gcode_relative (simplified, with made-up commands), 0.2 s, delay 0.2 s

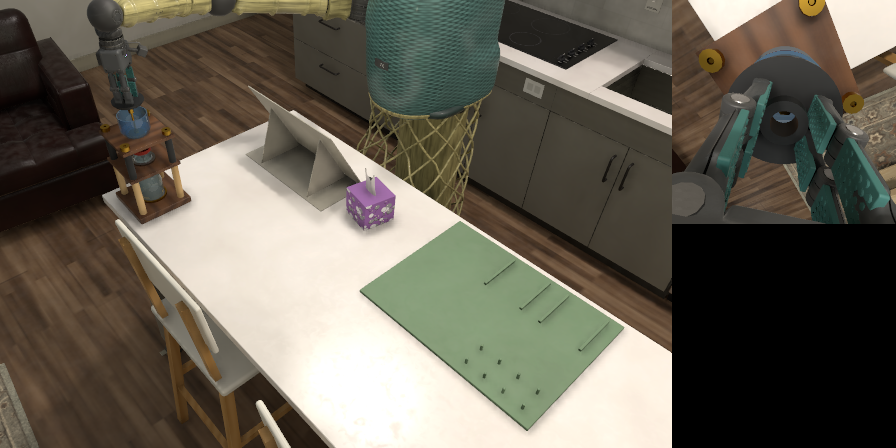R 989 -270 394, 0 0 -100, 74 68 1, 32. Base. Camera 1579 1214 1250, -51 -53 -67, -72 69 1

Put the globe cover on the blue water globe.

G91 G1 X-0.2 Y-0.1 Z-3.7 A0.0 B0.0 C0.0 S21.9
